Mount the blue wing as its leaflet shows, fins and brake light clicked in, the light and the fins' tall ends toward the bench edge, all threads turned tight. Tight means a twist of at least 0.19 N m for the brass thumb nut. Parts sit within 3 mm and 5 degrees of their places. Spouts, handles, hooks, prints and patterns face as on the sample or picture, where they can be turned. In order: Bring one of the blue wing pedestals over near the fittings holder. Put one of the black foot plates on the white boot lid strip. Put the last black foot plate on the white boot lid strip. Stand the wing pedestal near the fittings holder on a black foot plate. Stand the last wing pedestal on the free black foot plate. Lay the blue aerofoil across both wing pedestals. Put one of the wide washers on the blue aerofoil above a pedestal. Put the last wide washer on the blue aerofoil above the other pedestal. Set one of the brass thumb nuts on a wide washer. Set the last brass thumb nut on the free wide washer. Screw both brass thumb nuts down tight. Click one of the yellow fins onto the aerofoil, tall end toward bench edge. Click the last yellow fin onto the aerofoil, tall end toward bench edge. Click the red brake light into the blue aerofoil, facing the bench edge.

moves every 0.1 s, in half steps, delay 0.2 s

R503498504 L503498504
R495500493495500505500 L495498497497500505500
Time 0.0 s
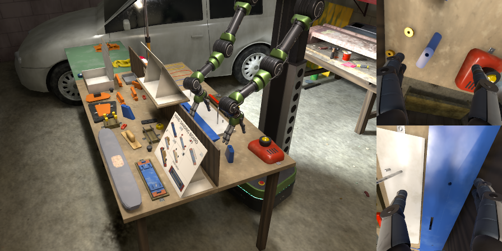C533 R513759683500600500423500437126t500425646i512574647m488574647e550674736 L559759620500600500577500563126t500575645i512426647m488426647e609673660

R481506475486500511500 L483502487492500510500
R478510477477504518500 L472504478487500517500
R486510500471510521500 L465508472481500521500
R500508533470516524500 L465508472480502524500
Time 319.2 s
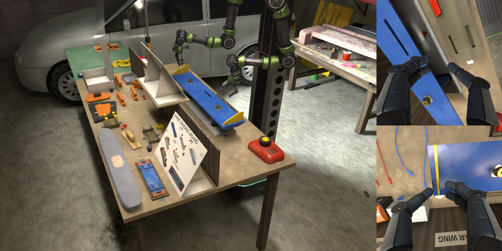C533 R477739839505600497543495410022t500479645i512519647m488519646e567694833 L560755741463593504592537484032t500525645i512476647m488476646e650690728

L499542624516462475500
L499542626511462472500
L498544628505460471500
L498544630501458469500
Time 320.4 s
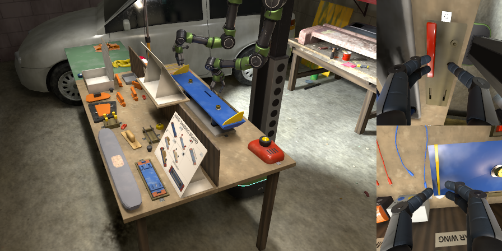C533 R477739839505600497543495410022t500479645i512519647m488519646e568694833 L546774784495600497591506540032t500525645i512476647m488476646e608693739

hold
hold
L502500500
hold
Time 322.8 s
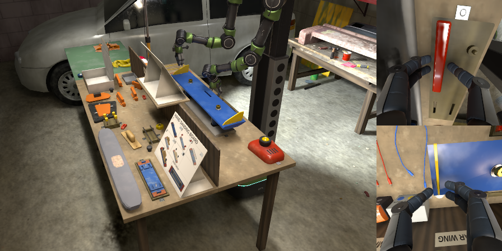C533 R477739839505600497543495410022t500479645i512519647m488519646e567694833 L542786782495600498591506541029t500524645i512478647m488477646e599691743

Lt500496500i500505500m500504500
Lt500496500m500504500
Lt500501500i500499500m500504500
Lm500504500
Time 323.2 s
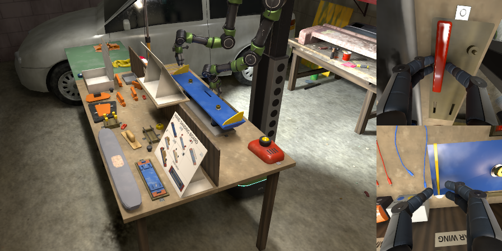C533 R477739839505600497543495410022t500479645i512519647m488519646e567694833 L542786782495600497591506541020t500520645i512483647m488482646e599691743

Lt500496499i500504499m500502499
Lt500487496i500511497m500508497
Lt500479491i500516494m500513494
Lt500479491i500516494m500515494
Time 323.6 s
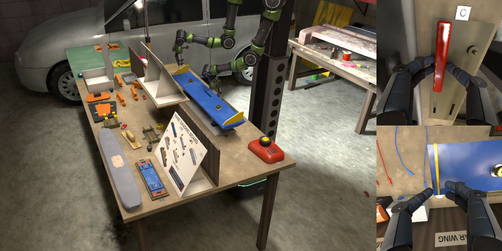C533 R477739839505600497543495410022t500479645i512519647m488519646e567694833 L542786782495600497591506541019t500520645i512483646m488484646e599691743

L502492500i500516494
L502478500t500481492
L502464500i500517493m500515494
L504454499
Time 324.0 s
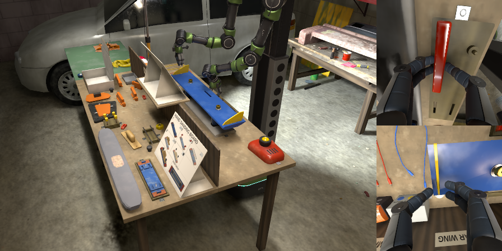C533 R477739839505600497543495410022t500479645i512519647m488519646e567694833 L542785782495600497591506541016t500517644i512484646m488484646e599691743

L502456500500502500500
L504470499
hold
hold
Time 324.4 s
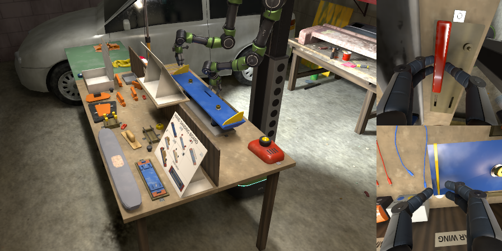C533 R477739839505600497543495410022t500479645i512519647m488519646e567694833 L542779782495600498591506540016t500517644i512484646m488484646e601692741

hold
hold
R504482499 L517498505
R504466499 L535496514
R502456500 L555488523
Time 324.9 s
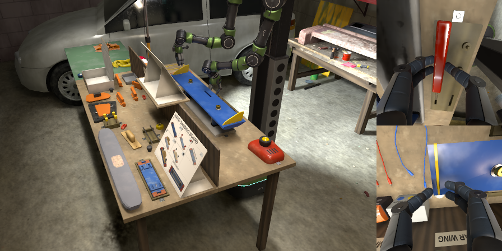C533 R477739839505600497543495410022t500479645i512519647m488519646e567694833 L542778782495600497592506540016t500517644i512484646m488484646e602692741

R502456500 L557478523
R504468499 L524468508
L480462489
L453466478
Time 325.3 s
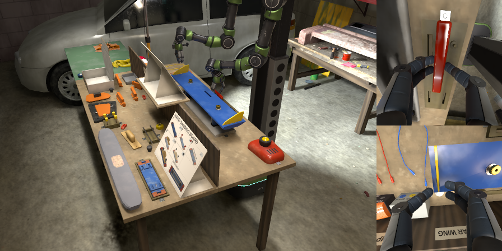C533 R477733839505600497543495410022t500479645i512519647m488519646e566694832 L549776786494600497592506540016t500517644i512484646m488484646e607693740

L452474478
L469484483
hold
hold
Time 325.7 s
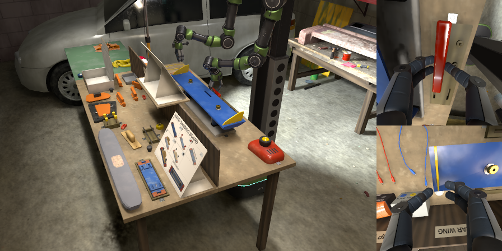C533 R477731839505600497543495410022t500479645i512519647m488519646e566694832 L543771783495600498592506540016t500517644i512484646m488484646e605693740

hold
hold
R502498498
B500503500
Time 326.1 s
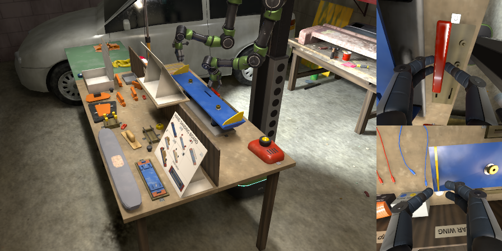C533 R477731839505600497543495410022t500479645i512519647m488519646e566694832 L542770782495600497592506540016t500517644i512484646m488484646e604693740

B499513500
B497528500
B495542500
B495552500
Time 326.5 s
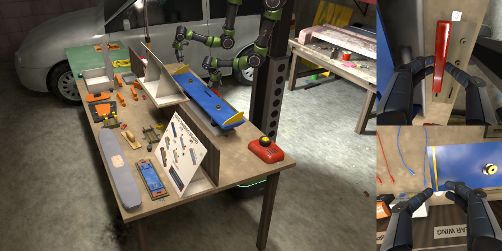C533 R478732837505600496543494410022t500479645i512519647m488519646e567694831 L542771780495600497592506540016t500517644i512484646m488484646e605693738

B494558500
B494561500
Lt500482493i500518493 B494559499
B495553499
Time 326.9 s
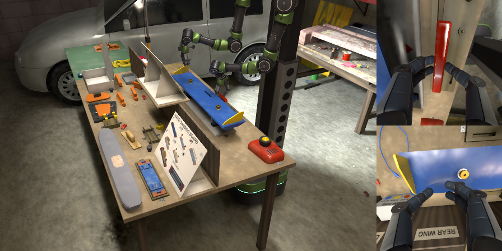C533 R491731815505600497543495410022t500479645i512519647m488519646e577694813 L555770759495600498592506540016t500517644i512484646m488484646e616693720

B496544500
L499500506 B497532500
B498518500
hold
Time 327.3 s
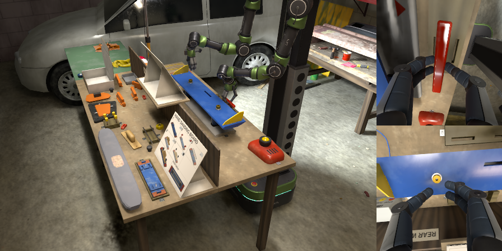C533 R501731796505600497543495410022t500479645i512519647m488519646e588694793 L565770740494600498592506540016t500518644i512485646m488484646e627693700

hold
hold
hold
hold
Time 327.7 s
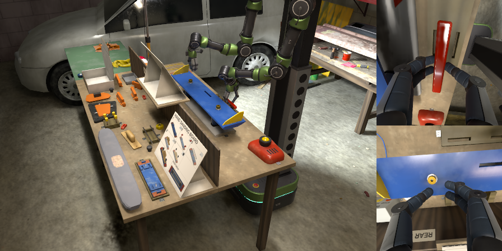C533 R502731795505600497543495410022t500479645i512519647m488519646e591694789 L566770739495600498592506540016t500518645i512485646m488484646e629693697

hold
hold
hold
hold
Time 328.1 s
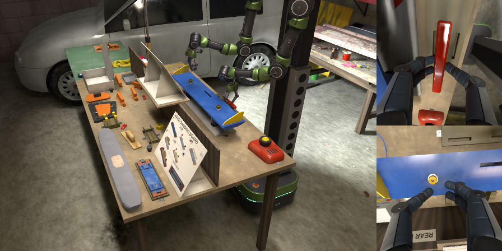C533 R502731795505600497543495410022t500479645i512519647m488519646e591694789 L567770738495600498592506540016t500518645i512485646m488484646e629693697

hold
hold
hold
hold
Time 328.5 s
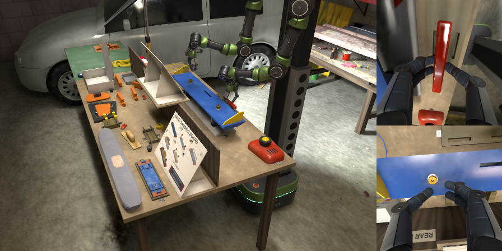C533 R502731795505600497543495410022t500479645i512519647m488519646e591694789 L566770739495600497592506540016t500518645i512485646m488484646e629693696

L500486500503500508500
L496470503508500513500
L487440506511500518500
L477412510514500522500
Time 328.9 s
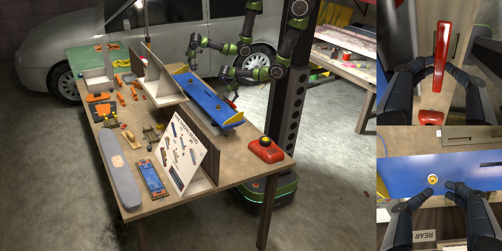C533 R502731795505600497543495410022t500479645i512519647m488519646e591694789 L566770739493600498592507540016t500518645i512485646m488484646e629693696

L468390514514500524500
L459382519514500522500
L438396529511498518500
L415420539508498511500
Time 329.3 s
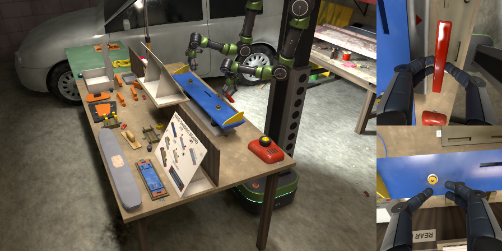C533 R502731795505600497543495410022t500479645i512519647m488519646e591694789 L562756741481598506590515540016t500518645i512485646m488484646e634694694

L397458548502498502500
L389490552497498492500
L399514548491500481500
L418524541485500474500
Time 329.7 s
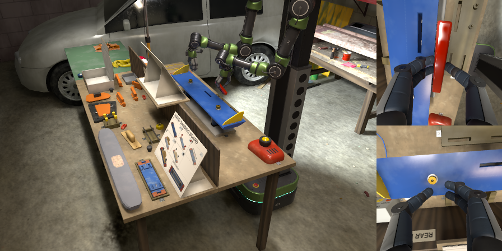C533 R502731795505600497543495410022t500479645i512519647m488519646e591694789 L548744747476597509589518542016t500518645i512485646m488484646e627692697

L442524528485500472500
L463518519488500478500
L483510509493500485500
L494504503
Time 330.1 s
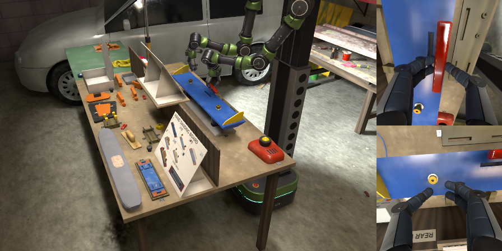C533 R502731795505600497543495410022t500479645i512519647m488519646e591694789 L535748753490599502591509541016t500518645i512485646m488484646e605683707

hold
hold
hold
hold
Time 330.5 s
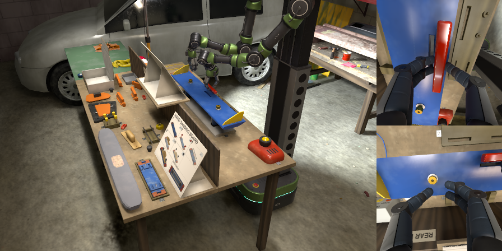C533 R502731795505600497543495410022t500479645i512519647m488519646e591694789 L533750754495600500591505541016t500518645i512485646m488484646e598679711

L487500494498498502500
L474502488
L469508487498498502500
L476514488498500502500
L486512492
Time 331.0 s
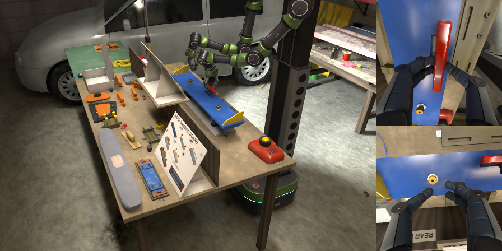C533 R502731795505600497543495410022t500479645i512519647m488519646e591694789 L531750754494600499591506542016t500518645i512485646m488484646e596678711

hold
hold
hold
hold
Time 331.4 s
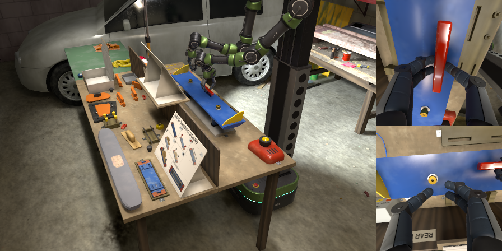C533 R502731795505600497543495410022t500479645i512519647m488519646e591694789 L528752752493600499591507542016t500518645i512485646m488484646e593675712

Lt500482493i500518492m500515494
L502500500
L502502500498498502500
L502504500
L504506499
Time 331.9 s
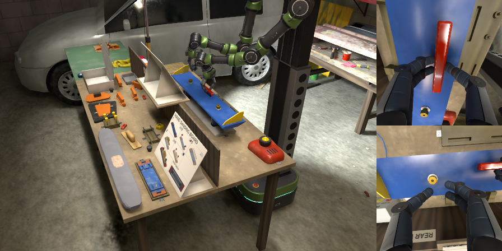C533 R502731795505600497543495410022t500479645i512519647m488519646e591694789 L528752752493600498591507542016t500518645i512485646m488484646e593675712

L504508499500500502500
L504510499
L504508499
hold
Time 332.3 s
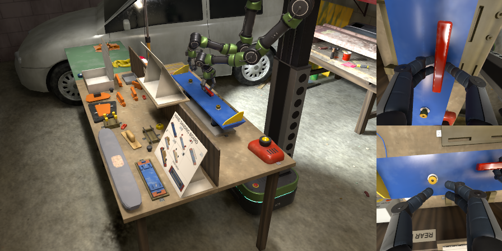C533 R502731795505600497543495410022t500479645i512519647m488519646e591694789 L528753752492600498590508542016t500518645i512485646m488484646e593675712

hold
hold
L502500500t500479490i500521490m500518492
L502504500t500472486i500526487m500523489
L502510500m500524489
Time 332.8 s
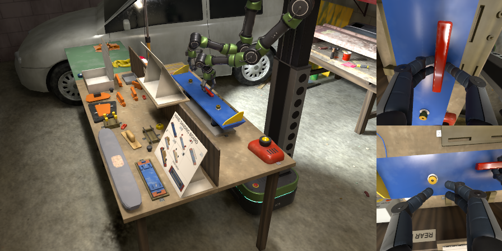C533 R502731795505600497543495410022t500479645i512519647m488519646e591694789 L528754752492600498590508542016t500518645i512485646m488484646e593675712

L502514500t500472486i500526487
L502514500
L502516502i500526487
L502516502
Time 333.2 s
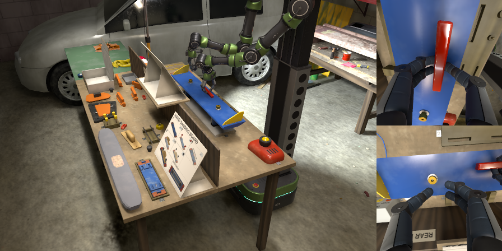C533 R502731795505600497543495410022t500479645i512519647m488519646e591694789 L528755752492600498590508542015t500517644i512485646m488485646e593675712

L502510500
L504514499
L504516499
L504518499
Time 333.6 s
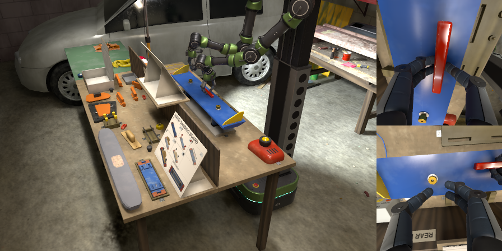C533 R502731795505600497543495410022t500479645i512519647m488519646e591694789 L528757752492600498590508542015t500517644i512485646m488485646e592674712

Lt500471484i500524489
hold
hold
hold
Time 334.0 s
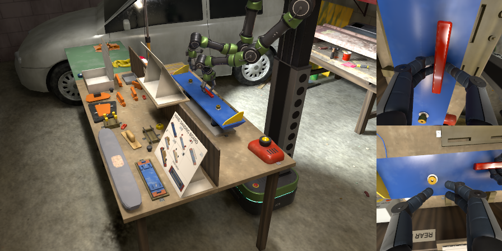C533 R502731795505600497543495410022t500479645i512519647m488519646e591694789 L528757752492600498590508542015t500517643i512485646m488485646e592674712

L502496500
L502494500t500477489i500519492m500518492
Lt500492497i500507498m500506498
L504496499t500501500i500499500m500499500
L504496499t500502500i500498500m500498500
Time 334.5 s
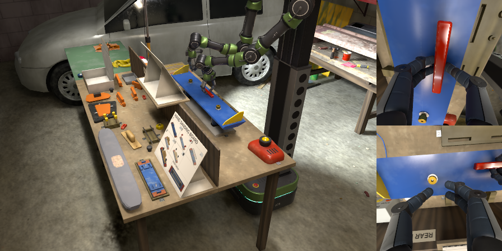C533 R502731795505600497543495410022t500479645i512519647m488519646e591694789 L528756752492600498590508542015t500517644i512485646m488485646e592675712

hold
hold
L502496500
L502486500
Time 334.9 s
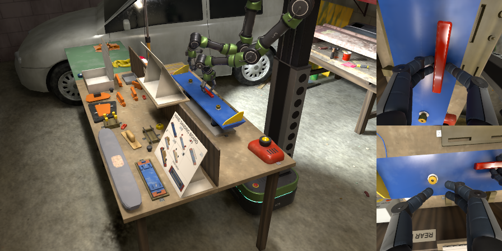C533 R502731795505600497543495410022t500479645i512519647m488519646e591694789 L528756752492600498590508542020t500520644i512483646m488482646e593675712

L502476498t500499502i500503501m500503501
L504466497t500497500i500504499m500503499
L506464497t500485494i500513495m500513495
L508474501501500496500t500474486i500521490m500521490
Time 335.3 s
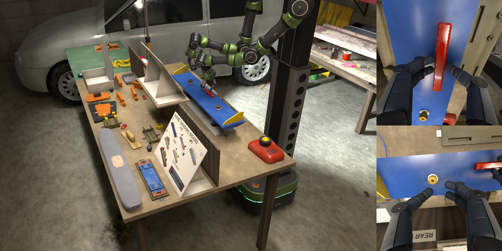C533 R502731795505600497543495410022t500479645i512519647m488519646e591694789 L528754752492600498590508542020t500520645i512483647m488483646e593675712

L513486504501502494500t500473485i500522490m500522490
L515496505502502489500t500509506i500492504m500492504
Lt500508506i500494504m500494504
L509500503t500513508i500489505m500489505
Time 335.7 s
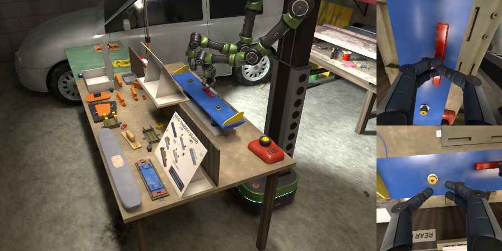C533 R502731795505600497543495410022t500479645i512519647m488519646e591694789 L529750753494600499591506542000t500502636i512498641m488497640e594676711

Lm500494503
Li500495502
L504500497
L504506497
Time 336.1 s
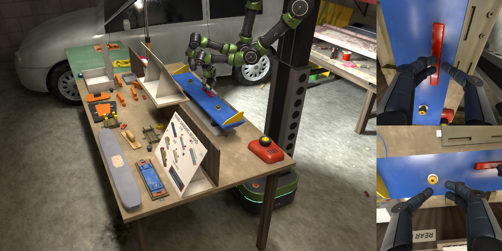C533 R502731795505600497543495410022t500479645i512519647m488519646e591694789 L530751753497600499591503541010t500514645i512487646m488487646e593675712

L502512498
L502514500
L502516500
L502516500
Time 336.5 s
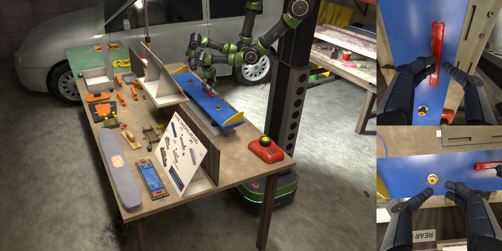C533 R502731795505600497543495410022t500479645i512519647m488519646e591694789 L530752753497600499591503541012t500515645i512486647m488486647e593675712

L504522499
L506526499i500498501m500498501
L506528501i500497502m500496502
L508528501i500495503
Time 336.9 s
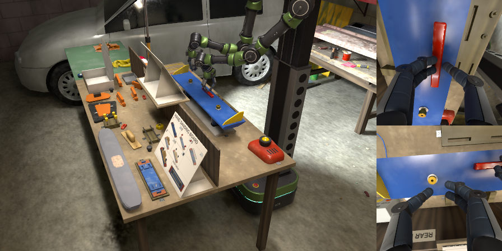C533 R502731795505600497543495410022t500479645i512519647m488519646e591694789 L529753753496600499591504542010t500515645i512488645m488488645e592674712

L508528501m500494503
L508530501i500493504m500493504
Li500492504m500492505
L511530502i500491505m500491505
Li500490506m500490506
